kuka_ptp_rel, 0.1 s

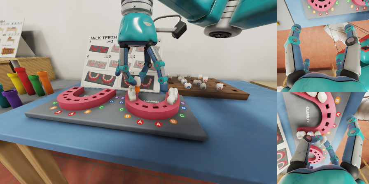R joints 79 50 -56 125 94 -100 -16, 358 -148 912, 1 1 -100, -28 96 1, 8, tips 0 -11 123, 76 0 121, 0 11 122, -85 0 118. L joints 118 48 -73 98 -59 98 -11, 391 91 1091, 0 0 -100, 0 -100 0, 126, tips 0 73 123, 73 0 123, 0 -73 123, -73 0 123. Torso joints 348. Base. Head -29 23. Camera 159 -44 974, 81 -44 -39, -48 -88 0

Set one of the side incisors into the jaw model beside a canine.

R: PTP_REL {A1 -0.97, A2 -0.03, A3 -0.61, A4 0.33, A5 -1.38, A6 0.74, A7 0.12}
R: GRIP(0.0)
L: PTP_REL {A1 -0.01, A2 0.08, A3 0.02, A4 0.09, A5 0.01, A6 -0.01, A7 0.01}
